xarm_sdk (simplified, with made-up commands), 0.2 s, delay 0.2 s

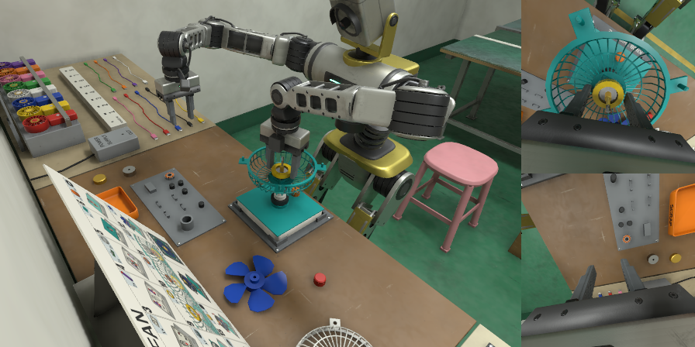R 449 -277 197, 0 0 -100, 100 1 0, 45. L 341 42 159, 0 -1 -100, -30 95 -1, 60. Base. Camera 845 585 718, -49 -61 -62, -79 61 2
right.set_servo_cartesian([449.1, -277.2, 197.0, -179.9, -0.1, 90.4])
right.set_gripper_position(349)
left.set_servo_cartesian([340.7, 41.6, 159.3, -179.7, -0.1, -162.5])
left.set_gripper_position(463)
base.move(0.0, 0.0, 0.0)

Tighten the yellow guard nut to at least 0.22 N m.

left.set_servo_cartesian([340.6, 41.5, 159.8, -179.7, -0.1, -142.7])
left.set_gripper_position(91)
base.move(0.1, 0.0, 0.0)
